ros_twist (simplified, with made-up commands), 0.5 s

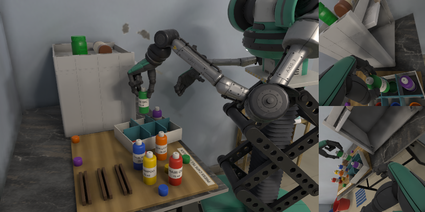R 305 -161 834, -4 98 -20, 93 -3 -37, 96, tips 15 -12 123, 21 106 124, 4 106 125, -13 107 122, -28 104 102. L 516 68 874, -1 1 -100, -76 65 1, 28, tips 15 -26 124, 24 -69 125, 6 -69 125, -10 -43 56, -22 -42 51. Base. Camera 528 879 1146, -8 -93 -37, -100 8 1

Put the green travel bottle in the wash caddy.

right_twist: {linear: {x: 0.000, y: 0.000, z: 0.000}, angular: {x: 0.00, y: 0.00, z: 0.00}}
right_gripper: {position: 0.096}
right_thumb: {thumb_x: 0.000, thumb_y: 0.000, thumb_z: 0.000}
right_index: {index_x: 0.000, index_y: 0.000, index_z: 0.000}
right_middle: {middle_x: 0.000, middle_y: 0.000, middle_z: 0.000}
right_ring: {ring_x: 0.000, ring_y: 0.000, ring_z: 0.000}
right_little: {little_x: 0.000, little_y: 0.000, little_z: 0.000}
left_twist: {linear: {x: 0.004, y: -0.008, z: -0.041}, angular: {x: 0.00, y: 0.00, z: 0.00}}
left_gripper: {position: 0.013}
left_thumb: {thumb_x: 0.000, thumb_y: 0.000, thumb_z: 0.000}
left_index: {index_x: 0.000, index_y: 0.000, index_z: 0.000}
left_middle: {middle_x: 0.000, middle_y: 0.000, middle_z: 0.000}
left_ring: {ring_x: 0.000, ring_y: 0.000, ring_z: 0.000}
left_little: {little_x: 0.000, little_y: 0.000, little_z: 0.000}
cmd_vel: {linear: {x: 0.000, y: 0.000}, angular: {z: 0.000}}
